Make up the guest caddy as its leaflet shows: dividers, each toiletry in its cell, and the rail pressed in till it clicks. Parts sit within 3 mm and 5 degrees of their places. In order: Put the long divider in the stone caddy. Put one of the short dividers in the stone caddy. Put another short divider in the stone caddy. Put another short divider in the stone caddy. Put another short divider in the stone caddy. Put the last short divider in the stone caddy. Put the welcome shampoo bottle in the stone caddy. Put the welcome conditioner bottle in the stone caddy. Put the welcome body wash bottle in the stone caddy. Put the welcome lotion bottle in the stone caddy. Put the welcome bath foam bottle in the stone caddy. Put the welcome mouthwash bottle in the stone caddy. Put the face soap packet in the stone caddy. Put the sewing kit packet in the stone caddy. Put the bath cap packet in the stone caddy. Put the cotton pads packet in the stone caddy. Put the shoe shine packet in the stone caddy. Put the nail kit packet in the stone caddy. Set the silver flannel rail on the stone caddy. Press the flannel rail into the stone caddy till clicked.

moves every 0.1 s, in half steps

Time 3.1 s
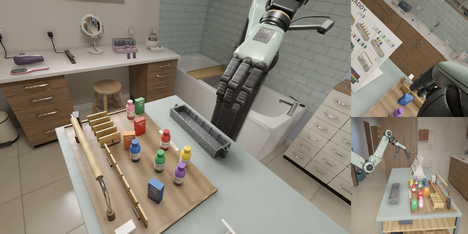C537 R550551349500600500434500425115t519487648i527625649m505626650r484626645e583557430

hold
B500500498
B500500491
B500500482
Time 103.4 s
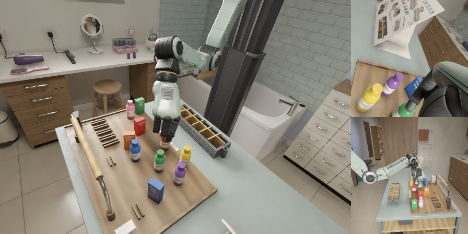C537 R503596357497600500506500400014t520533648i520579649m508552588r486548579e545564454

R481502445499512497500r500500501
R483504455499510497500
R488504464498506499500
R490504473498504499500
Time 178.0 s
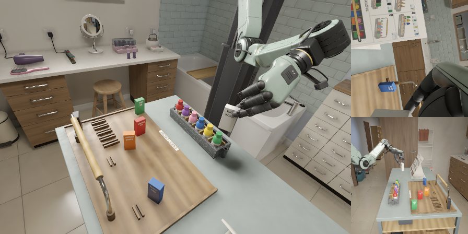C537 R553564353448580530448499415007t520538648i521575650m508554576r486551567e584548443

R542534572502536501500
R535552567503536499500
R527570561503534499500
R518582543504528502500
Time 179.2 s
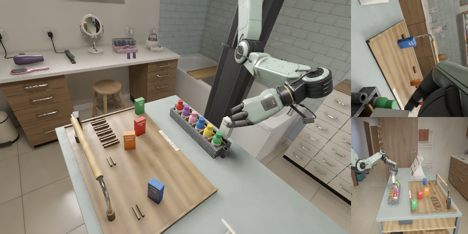C537 R563592373465579549418499443007t521538649i521575650m508554576r486551567e588551448

R504510500501500498500
R508518502
R505518502
R500514500
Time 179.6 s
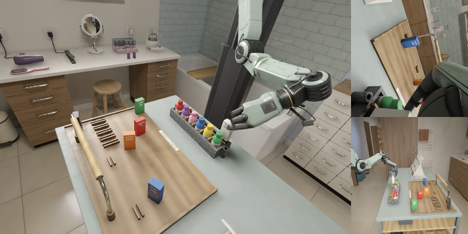C537 R564595373465579550418500443007t521538649i521575650m508554576r486551567e588551448

R496510500
R490508502
R492514503
R499518502
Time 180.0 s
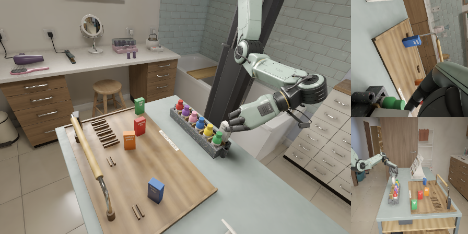C537 R562598373465580550418500443007t521538649i521575650m508554576r486551567e587551449

R504524500
R505528498
R504530500
R502530501
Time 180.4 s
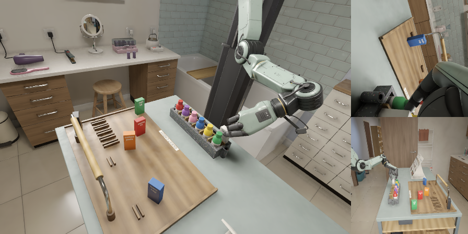C537 R563604373465579550418500443007t521538649i521575650m508554576r486551567e588551449

R500524500
R500514500
R500506500
hold
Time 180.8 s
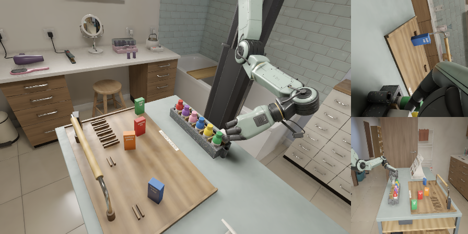C537 R563608373465579550418500443007t521538649i521575650m508554576r486551567e588551448

hold
Rt500507498i501493498
Rt500502499i500498499
R502500501t500499500i500501500
hold
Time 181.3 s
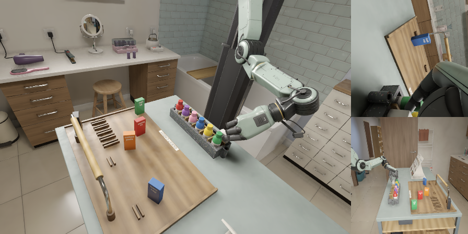C537 R564608373465580550418500443009t520537649i521576650m508554576r486551567e588551448

Rt500499500i500501500
Rt500499500i500501500
Rt500498500
Rt500499500
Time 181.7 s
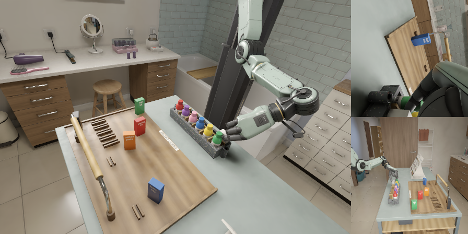C537 R564608373465580550418500443011t520536649i521577650m508554576r486551567e588551448

hold
hold
R499482502
R499462502501496498500
R496448505499488497500m500500501r500500501
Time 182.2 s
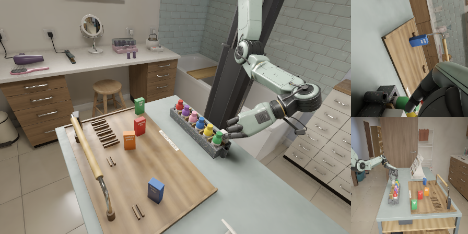C537 R564603373465580549419501442011t520535649i521577650m508554576r486551567e588551449

R489438506495482496500t500499500m500501504r500498506
R478438510494478495500i500501500m500498508r500499506
R468448512495476496500t499499500m499498510r500499506
R458466514496474494500m499499505r500499506
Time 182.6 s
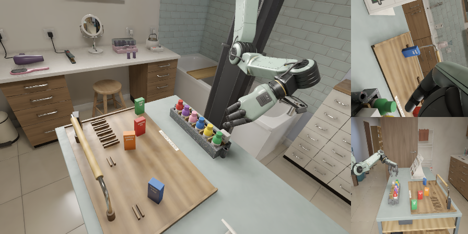C537 R559591374461583540430501429012t520534649i521578650m508553583r486550573e584556459

R449478516494470493500m500501504r500499506
R444490516495468491500m500500503r500499504
R442498517495468491500m500500503
R442502515495468491500m500500502
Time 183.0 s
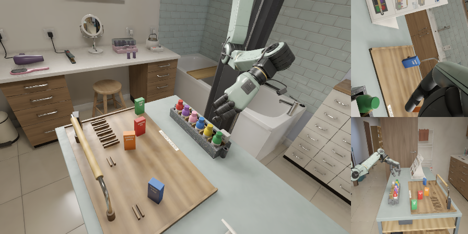C537 R547588377459587527449502414012t520534649i521578650m508553588r486548579e578561472

R444506512493468490500m500500502
R446508508494468489500
R445510505496466489500
R445508505496466489500
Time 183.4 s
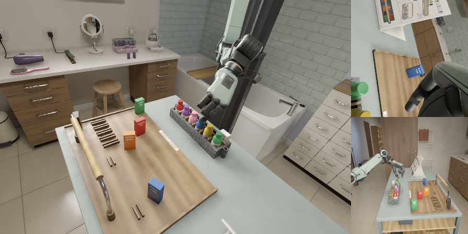C537 R536589378461591515469502405012t519534649i521578650m508553590r486548579e574563481

R446508508496468489500
R446508508499468488500
R445508510499468488500
R445508510499468488500
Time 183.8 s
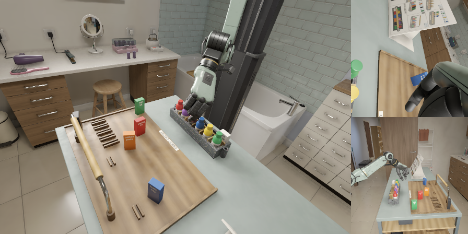C537 R522592380468595503498502400012t519534649i521578650m508553590r486548579e570563483

R444510512499468488500
R441510513501468487500
R441510513501468487500
R439510514501468487500
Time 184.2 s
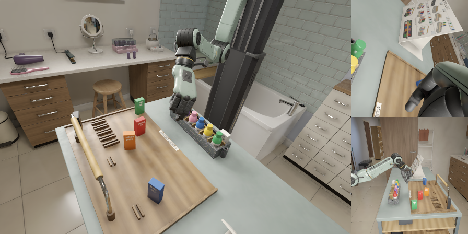C537 R510594382477597495524501403012t519534649i521578650m508553590r486548579e561562479

R436512515503468488500
R432512515503466488500
R427512515506468487500
R425512514505470489500
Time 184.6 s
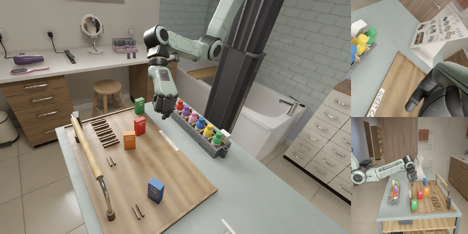C537 R495597385487599493548500412012t519534649i521578650m508553590r486548579e545556471

R427512515504472491500
R438512516505478494500
R450510512504486495500
R471508506503492497500
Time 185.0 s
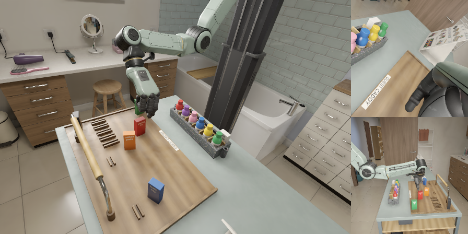C537 R481600388495600494563499422012t519534649i521578650m508553590r486548579e530546464

R490502502
hold
hold
R500502500t500499500i499501500
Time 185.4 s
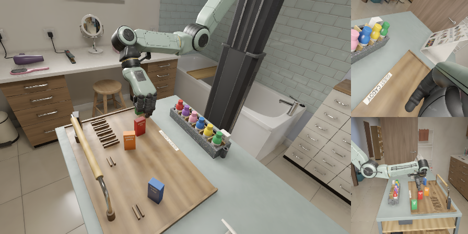C537 R480600389495600495564499423012t519534649i521578650m508553590r486548579e528545463

R500512500499498502500t500496500i499504500
R500524500499496502500t500496500
R500530500
R500526500
